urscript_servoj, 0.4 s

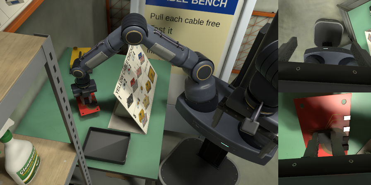R joints 31 43 -26 77 6 48 65, 401 -582 63, 0 0 -100, -89 45 0, 23. L joints -32 25 3 55 -19 111 30, 437 91 510, 0 0 -100, 0 -100 0, 110. Torso joints 577. Base. Camera 828 98 987, -52 -42 -74, -66 75 4
servoj([0.5455, 0.7561, -0.4580, 1.3410, 0.1032, 0.8301, 1.1320]) # right
rq_move(202) # right
servoj([-0.5548, 0.4364, 0.0558, 0.9531, -0.3324, 1.9401, 0.5165]) # left
rq_move(0) # left
set_torso([0.577])
set_base([0.000, 0.000, 0.0000])

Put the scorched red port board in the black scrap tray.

servoj([0.4078, 0.8101, -0.3999, 1.2439, 0.0127, 0.9051, 1.0215]) # right
rq_move(254) # right
servoj([-0.5556, 0.4353, 0.0561, 0.9543, -0.3321, 1.9400, 0.5175]) # left
